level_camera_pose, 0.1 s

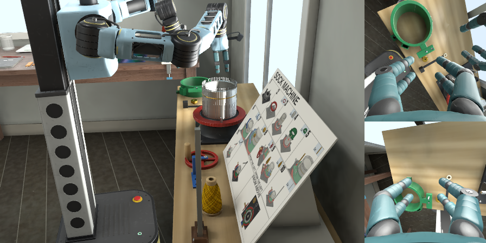R 141 412 1408, 10 97 20, -2 20 -98, 52, tips 19 -34 131, 19 34 131, -19 34 131, -19 -34 131. L -2 391 1411, 31 95 6, 86 -25 -44, 41, tips 19 29 131, 19 -29 131, -19 -29 131, -19 29 131. Base. Camera 1321, -2 42 91, 100 4 0
R535603602510597520498520402052t500500500i500500500m500500500r500500500 L499598603531595506586475456041t500500500i500500500m500500500r500500500 B500500500

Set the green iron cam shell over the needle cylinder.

R534614617503597524489524404052 L495602607527596511596474491042m500499500
